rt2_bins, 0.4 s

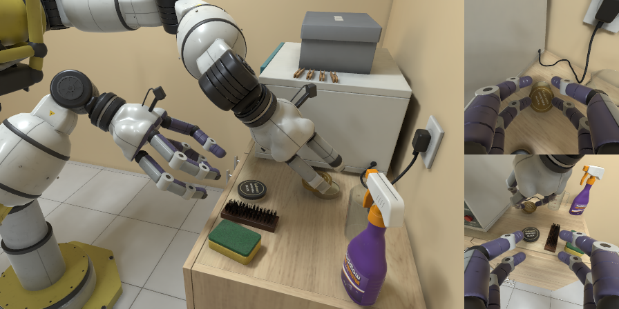R 787 56 94, 83 24 -51, 33 -94 11, 84, tips 29 -55 235, 29 55 235, -29 54 235, -29 -55 234. L 1022 200 86, 51 49 -71, 70 -72 0, 43, tips 29 34 234, 29 -34 235, -29 -38 235, -29 39 236. Camera 1096 -485 501, -36 79 -51, 91 42 1

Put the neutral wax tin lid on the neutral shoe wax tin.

0 128 128 128 128 128 128 149 128 128 128 128 128 128 128 128 128 128 128 128 138 140 127 128 128 128 200 128 128 128 128 128 128 128 130 127 128 126 126
